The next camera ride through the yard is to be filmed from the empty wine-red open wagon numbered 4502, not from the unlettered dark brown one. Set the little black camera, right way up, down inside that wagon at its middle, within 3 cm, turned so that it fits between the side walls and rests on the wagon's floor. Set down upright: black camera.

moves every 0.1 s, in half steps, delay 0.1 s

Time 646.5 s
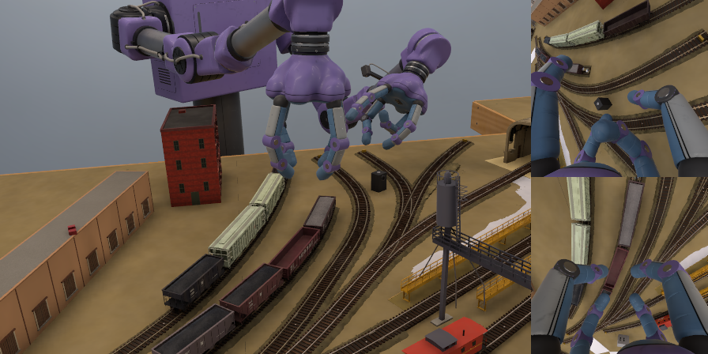C521 R513572460493600497560501420059t500461679i539500679m500539679r461500679 L563593551445571456444507582045t500533679i610500679m500468679r526500613

R566510568513500498500 L542500515500490500500
R572510576514500499500 L553500522500488500500
R571508577515502497500 L563500528499486502500
R569508579515502497500 L572500533499484502500
R567510579517500499500 L578500538500482500500
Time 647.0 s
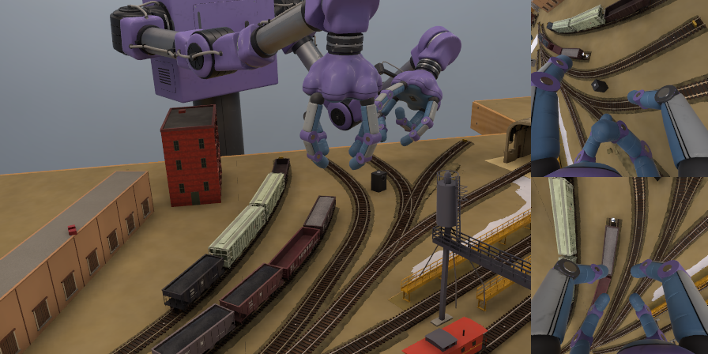C521 R531574479495600508559509420059t500461679i539500679m500539679r461500679 L577593557449571451435507576045t500533679i610500679m500468679r526500614

R565512580517500499500 L581500544500482500500
R561512582517500499500 L579500547498482499500
R557524584517500499500 L570500545498484499500
R553534583517502499500 L563500541500486500500
R547546580517502499500 L551502536500488500500
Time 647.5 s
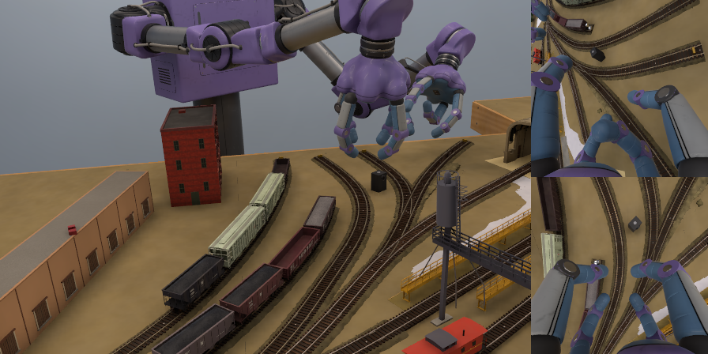C521 R548579501496597522559520422059t500461679i539500679m500539679r461500679 L597593568458571443425507565045t500533679i610500679m500468679r526500614

R541550578516500500500 L540500530500490500500
R532548573513500503500 L530500523500492500500
R524542561512500505500 L522500517500494500500
R518532547507500504500 L512500510498496499500
R511522533505500504500
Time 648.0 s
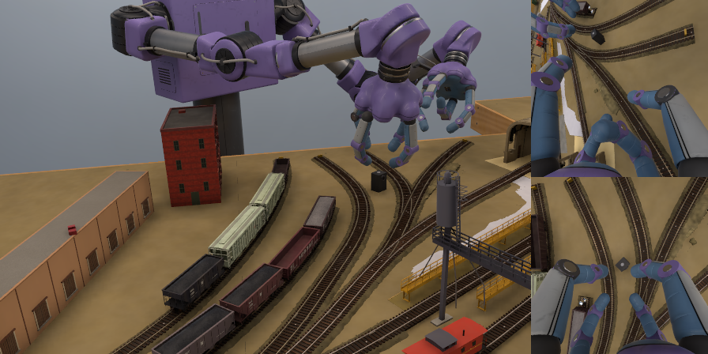C521 R557591520494594534558531424059t500461679i539500679m500539679r461500679 L606593575462571441420507559045t500533679i610500679m500468679r526500614

R506510518
R503502505
hold
hold
R499514502500498500500
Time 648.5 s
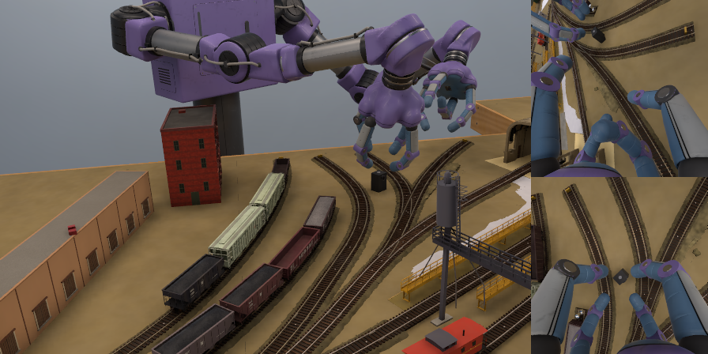C521 R558593524492593535557533425059t500461679i539500679m500539679r461500679 L606593575463571440420508559045t500533679i610500679m500468679r526500614

R497528503
R498540506500498500500
R498542506
R499538507
R500528506
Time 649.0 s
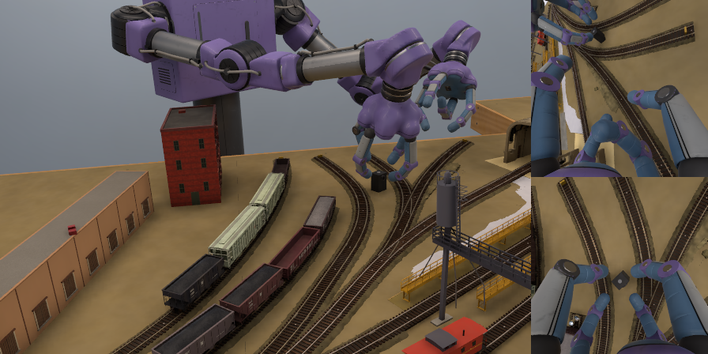C521 R557601525492593535558533426059t500461679i539500679m500539679r461500679 L606593575463571440420507559045t500533679i610500679m500468679r526500614

R500520503
R500514503
R499508502
hold
hold
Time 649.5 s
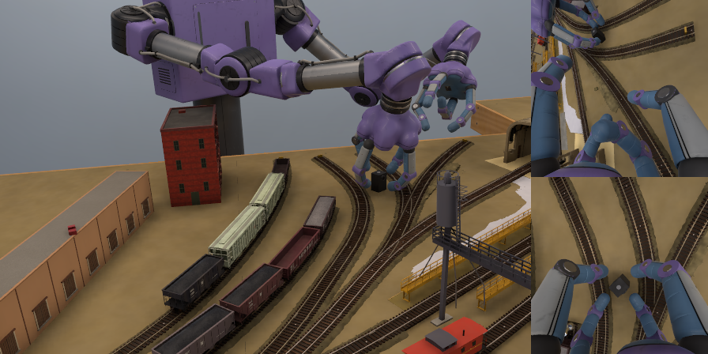C521 R557605526492594535558533425059t500461679i539500679m500539679r461500679 L606593575463571440420507559045t500533679i610500679m500468679r526500614

hold
Rt500505500i496500500m500495500r504500500
hold
Rt500505500i496500500m500495500r504500500
Rt500505500i496500500m500495500r505500500
Rt500505500i496500500m500495500
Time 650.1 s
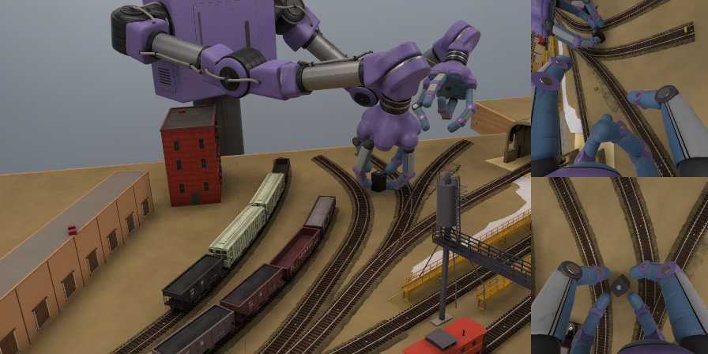C521 R557605526492594534558533425049t500466679i536500679m500535679r465500679 L606593575463571440420507559045t500533679i610500679m500468679r526500614

Rt500505500i496500500m500495500r505500500
Rt500505500i495500500m500495500r505500500
Rt500505500i496500500m500495500r505500500
Rt500505500i495500500m500495500r505500500
Rt500505500i495500500m500495500r505500500
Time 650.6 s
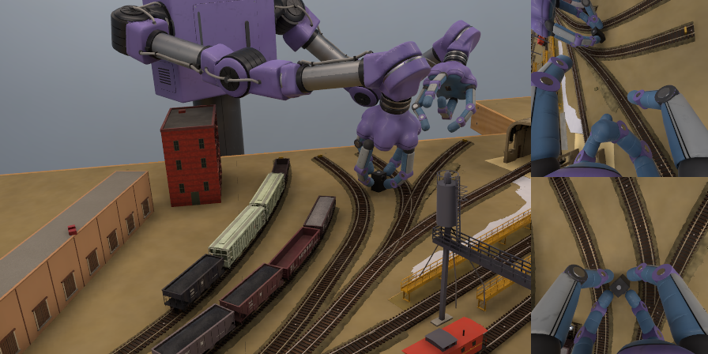C521 R557605526492594534558533425032t500475679i529500679m500527679r472500679 L606593575463571440420507559045t500533679i610500679m500468679r526500614

Rt500505500i495500500m500495500r505500500
Rt500505500i495500500m500494500r505500500
Rt500505500i495500500m500494500r505500500
Rt500501500i495500500m500499500r505500500
R500500500t500502499i499500499m500497498r502500499
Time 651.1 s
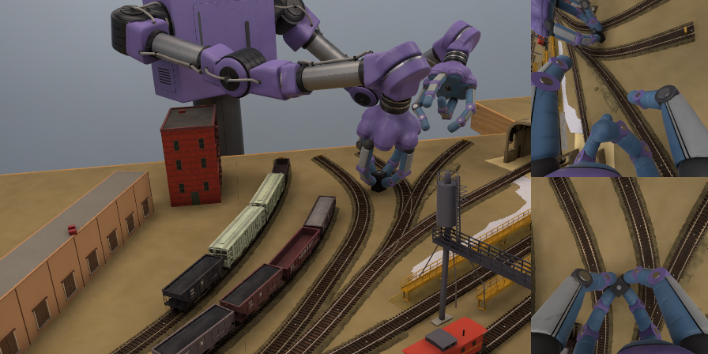C521 R557605526492594534558532425022t500480680i523500679m500522680r478500679 L606593575463571440420507559045t500533679i610500679m500468679r526500614

Rt500505497i495500497m500492496r506500497
Rt500509496i490500495m500487494r510500495
Rt500510495i488500494m500485493r512500493
R501496498m500486493
R500486497
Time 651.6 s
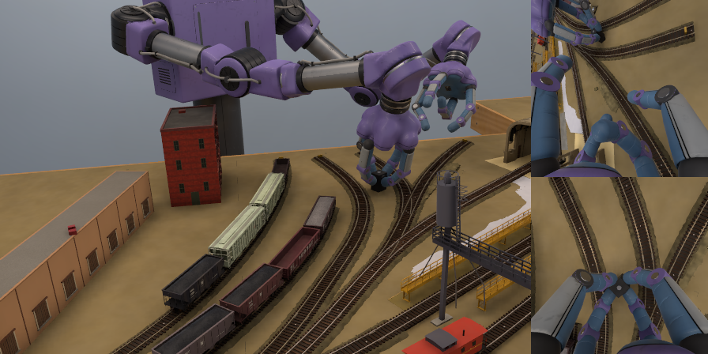C521 R557605526492594534558533425020t500481679i522500679m500521679r480500679 L606593575463571440420507559045t500533679i610500679m500468679r526500614

R499472492498498499500t500508496r511500494
R497458482500494497500
R491452468497486495500
R481452455495476490500
R476456448494468489500
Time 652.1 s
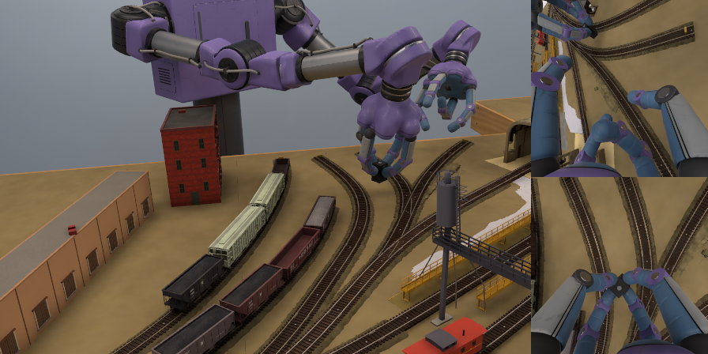C521 R556596520492594532565529430019t500482679i522500678m500521679r480500678 L606593575463571440420507559045t500533679i610500679m500468679r526500614

R476460448491466492500
R478468455488464495500
R480470459489464498500
R480472462489464498500
R477474462489466501500
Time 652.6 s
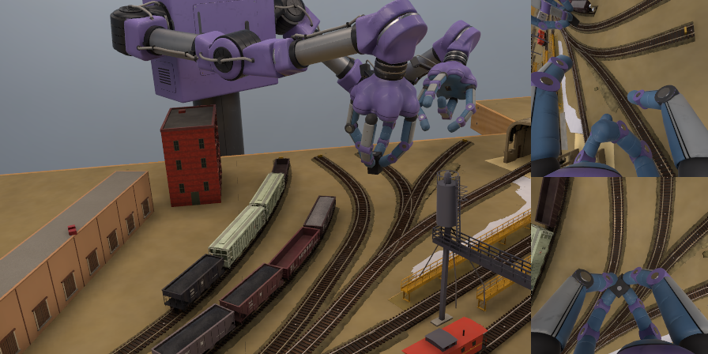C521 R549586506489597520587519455019t500482679i522500678m500521679r480500678 L606593575463571440420507559045t500533679i610500679m500468679r526500614

R475480462490464502500
R473482461492464503500
R472486460493464502500
R467490458495464503500
R463496460498464506500
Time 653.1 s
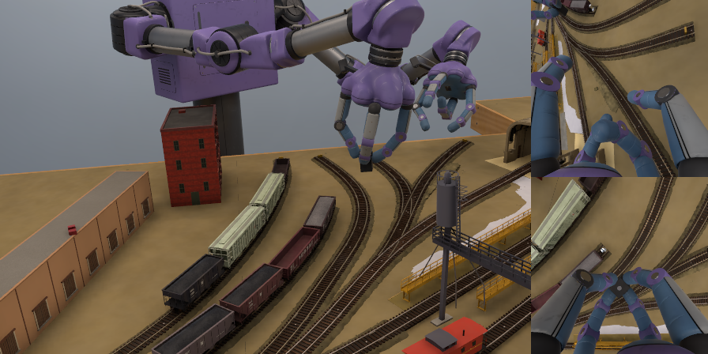C521 R543582496483598509597518482019t500482679i522500678m500521679r480500678 L606593575463571440420507559045t500533679i610500679m500468679r526500614

R463498463499464507500
R460500463498464509500
R459502462499464510500
R459502462499464510500
R459500462501464508500
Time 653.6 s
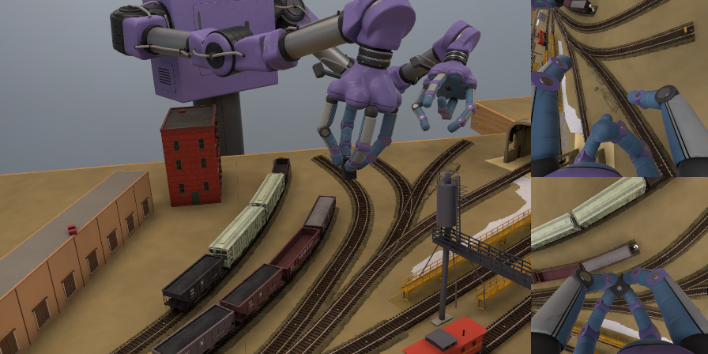C521 R532582486474597502596525515019t500482679i522500678m500521679r480500678 L606593575463571440420507559045t500533679i610500679m500468679r526500614

R457502461503464508500
R457500455503464508500
R458498453502464507500
R458498453502462504500
R458500451502462504500
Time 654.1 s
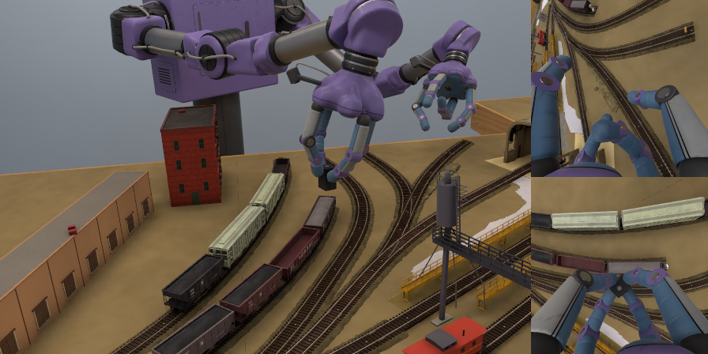C521 R520581474469595495583530546019t500482679i522500678m500521679r480500678 L606593575463571440420508559045t500533679i610500679m500468679r526500614

R459502449500464503500
R462500446500464503500
R465502446502462501500
R468506446503462497500
R471512445504462495500
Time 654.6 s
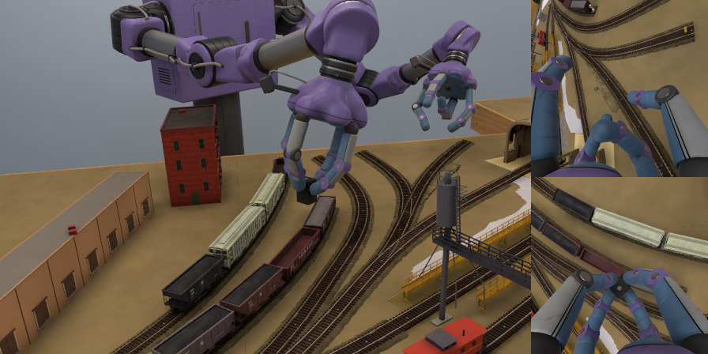C521 R510582460470595486562530572019t500482679i522500678m500521679r480500678 L606593575463571440420508559045t500533679i610500679m500468679r526500614

R474522451504466495500
R482530460503472497500
R488536474501480498500
R496536486500490497500
R498528496
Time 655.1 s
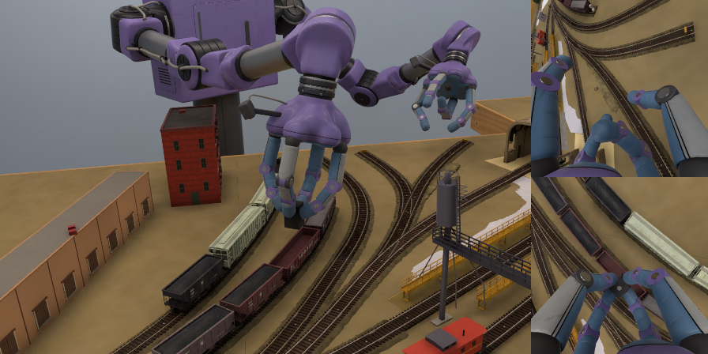C521 R505589449477596483543526587019t500482679i522500678m500521679r480500678 L606593575463571440420508559045t500533679i610500679m500468679r526500614

hold
hold
hold
R500502500
hold
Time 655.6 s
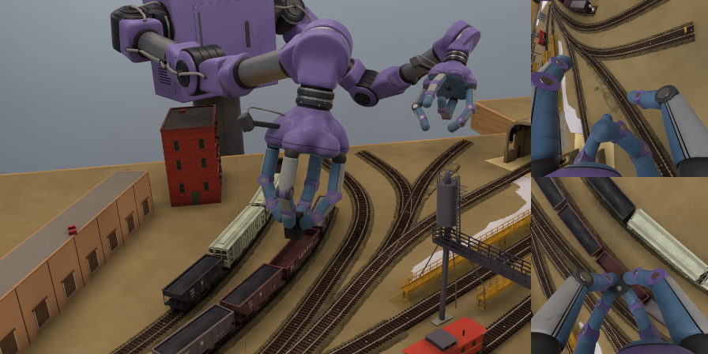C521 R505591449478596483543526587019t500482679i522500678m500521679r480500678 L606593575463571440420507559045t500533679i610500679m500468679r526500614

R500506500502500501500
R501510498
R501510498500498503500
R500510500
R502510501
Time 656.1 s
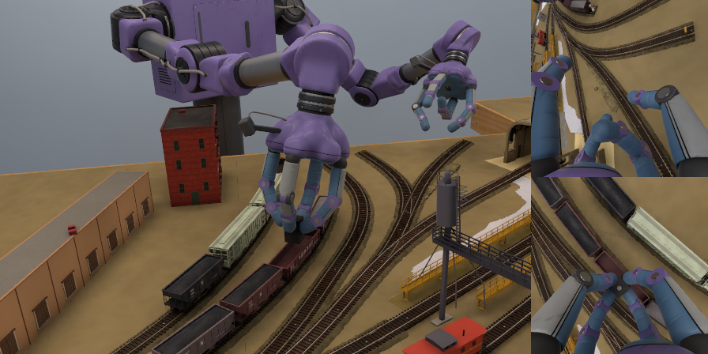C521 R505593449476596483542526587019t500482679i522500678m500521679r480500678 L606593575463571440420507559045t500533679i610500679m500468679r526500614

R500512500
R501512498m499485492r510500495
R500512500
R500510500
R500510500
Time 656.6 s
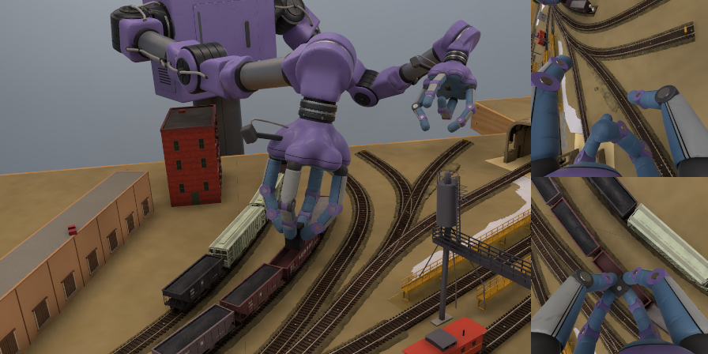C521 R505597449476596483541526587019t500482679i522500678m500521679r479500679 L606593575463571440420507559045t500533679i610500679m500468679r526500614

R500512500
R500512500
R500512500
R500510500
hold
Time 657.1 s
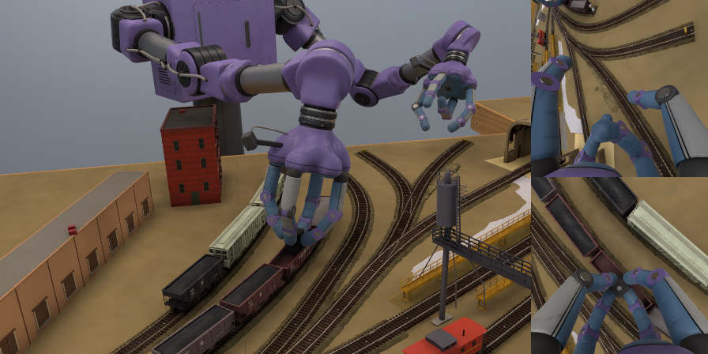C521 R505600449476596483541526587019t500482679i522500678m500521679r479500679 L606593575463571440420507559045t500533679i610500679m500468679r526500614

R500500500
hold
hold
hold
hold
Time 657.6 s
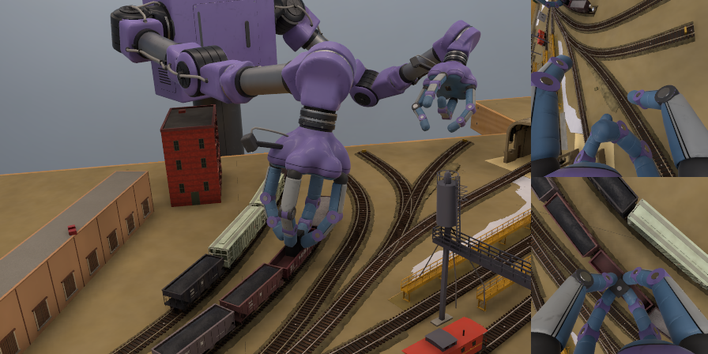C521 R505600449476596483541526587019t500482679i522500678m500520679r479500678 L606593575463571440420507559045t500533679i610500679m500468679r526500614

hold
Rt500506497i490500496m500488494r509501496
Rt500503498i496500498m500495497r504500498
R500500500502500501500t500499500i501500500m500501500r499500500
Rt500497500i503500500m500503500r497500500
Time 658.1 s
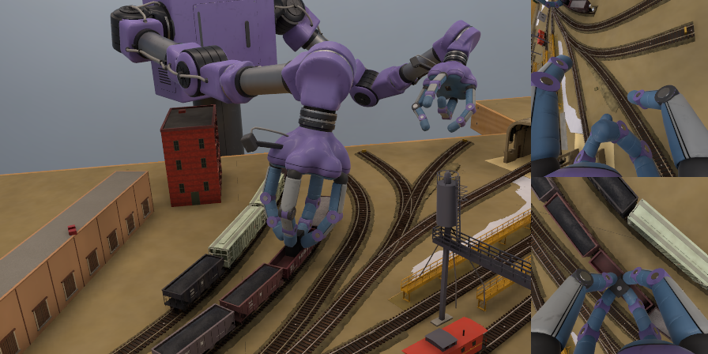C521 R505600449476596483541526587021t500481679i522500679m500521679r479500679 L606593575463571440420507559045t500533679i610500679m500468679r526500614

Rt500496500i505500500m500504500r495500500
Rt500488500i511500500m500510500r489500500
Rt500490500i508500500m500508500r492500500
Rt500494500i503500500r495500500
Rr499500500
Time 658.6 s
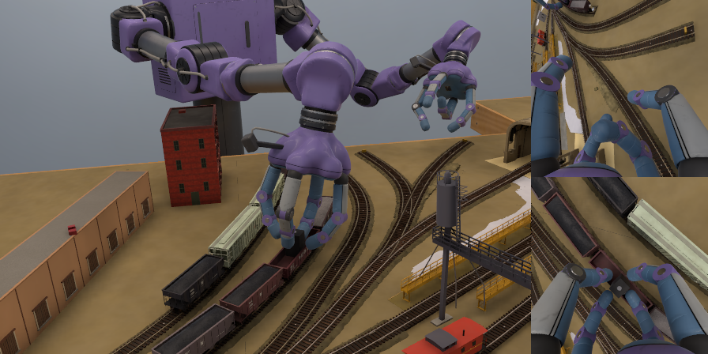C521 R505600449476596483541526587042t500469679i532500679m500531679r469500679 L606593575463571440420507559045t500533679i610500679m500468679r526500614

R500494500i499500500
R502486501
R504470501
R506456502
R508440507
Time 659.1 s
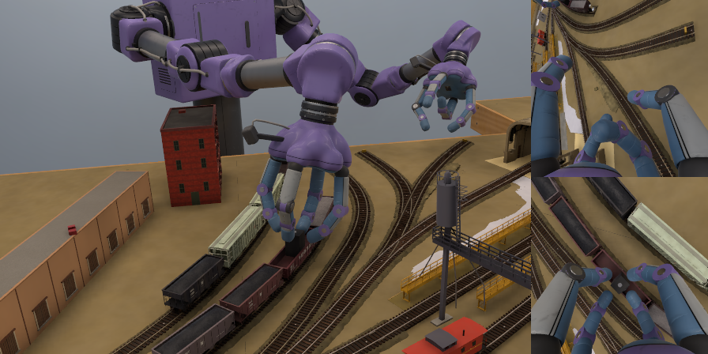C521 R506594449476596483541526587043t500469679i531500679m500531679r469500679 L606593575463571440420507559045t500533679i610500679m500468679r526500614

R509428508
R510424506
R508428507
R506444505
R505460504
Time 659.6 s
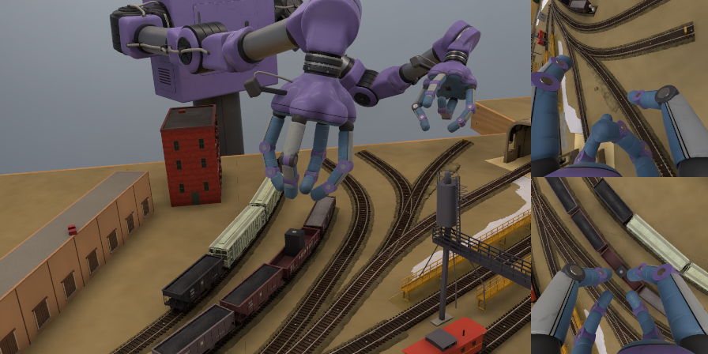C521 R508576451476596483541526587043t500469679i531500679m500531679r469500679 L606593575463571440420507559045t500533679i610500679m500468679r526500614

R503480503
R502492501
hold
hold
hold
